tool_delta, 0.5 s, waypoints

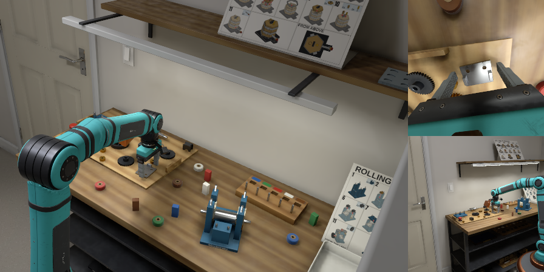R -139 979 1280, 0 100 0, -48 0 -88, 90. Base. Camera 1014, 5 53 85, 100 -9 0

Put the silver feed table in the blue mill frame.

R500500512500500500464 B500500500
